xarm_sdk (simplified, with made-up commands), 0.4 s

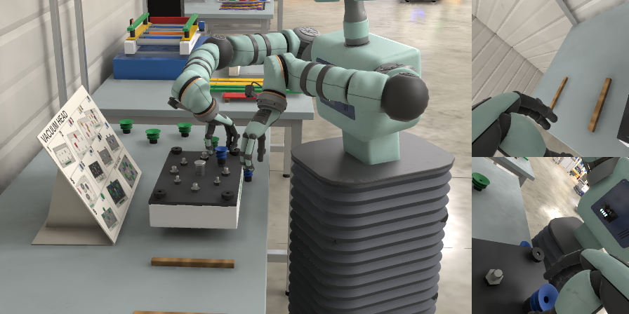R 447 22 149, 0 0 -100, -96 -29 0, 43, tips 13 11 104, 20 67 105, 5 67 105. L 469 286 217, 0 0 -100, -77 -63 0, 43, tips 13 -12 105, 20 -67 106, 5 -67 105. Base. Camera 1004 1497 750, -35 -86 -37, -93 38 0
right.set_servo_cartesian([447.0, 22.5, 148.7, -180.0, -0.2, -73.2])
right.set_gripper_position(459)
right.move_thumb(12.7, 11.0, 104.0)
right.move_index(19.7, 67.2, 105.3)
right.move_middle(5.0, 67.0, 105.0)
left.set_servo_cartesian([469.2, 285.6, 216.6, -179.9, 0.0, -50.6])
left.set_gripper_position(454)
left.move_thumb(12.9, -11.8, 104.6)
left.move_index(20.3, -67.4, 105.6)
left.move_middle(5.1, -67.4, 105.1)
base.move(0.0, 0.0, 0.0)

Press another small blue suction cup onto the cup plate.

right.set_servo_cartesian([452.5, -50.6, 164.3, -180.2, -0.2, -74.4])
right.set_gripper_position(460)
right.move_thumb(12.7, 11.1, 104.0)
right.move_index(19.7, 67.4, 105.3)
right.move_middle(4.9, 66.5, 104.9)
left.set_servo_cartesian([442.3, 215.3, 205.1, -180.0, 0.0, -59.5])
left.set_gripper_position(522)
left.move_thumb(13.0, -8.2, 104.5)
left.move_index(20.3, -70.1, 105.5)
left.move_middle(5.0, -70.7, 105.0)
base.move(0.0, -0.1, 0.0)
